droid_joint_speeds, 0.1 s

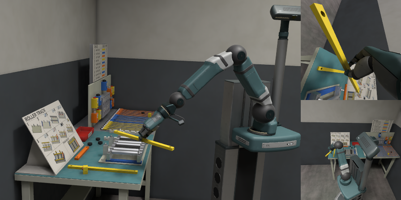R joints 91 28 105 -2 -46, 33 -632 181, -44 -33 -84, 56 -83 4, 4, tips 14 33 124, 16 60 125, 6 45 63. Torso joints 645. Base. Camera 1342 -1047 628, -93 32 -19, 31 95 4

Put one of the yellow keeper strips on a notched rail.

[0.02, 0.01, -0.01, 0.00, 0.00, 1.00, 0.000, 0.000, 0.000, 0.000, 0.000, 0.000, 0.000, 0.000, 0.000, 0.000, 0.201, -0.005, -0.54]
